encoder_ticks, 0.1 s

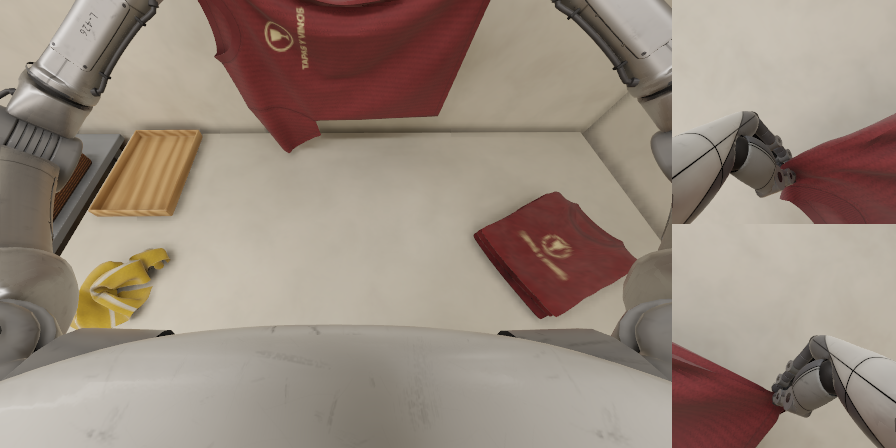R joints 62 60 -37 100 31 -61 52, 815 -320 526, 59 0 -81, 81 0 59, 0, tips 17 40 135, 25 53 135, 8 52 136, -11 51 132. L joints 60 50 -30 101 25 -69 48, 815 281 519, 59 0 -80, -80 0 -59, 0, tips 16 -37 134, 25 -53 135, 7 -53 137, -11 -51 132. Torso joints 794. Base. Head 0 60. Camera 124 0 675, 49 0 -87, 0 -100 0
2753,2734,1631,3189,2404,1351,2641,0,17,40,135,25,53,135,8,52,136,-11,51,132,2732,2622,1705,3195,2332,1264,2593,0,16,-37,134,25,-53,135,7,-53,137,-11,-51,132,794,0,0,2048,2049,2734

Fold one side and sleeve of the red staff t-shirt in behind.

2727,2759,1630,3244,2401,1329,2674,0,22,77,116,19,33,125,5,40,129,-11,52,132,2702,2637,1715,3248,2341,1234,2610,0,18,-59,126,22,-42,131,6,-45,132,-11,-52,131,792,0,0,2048,2048,2734
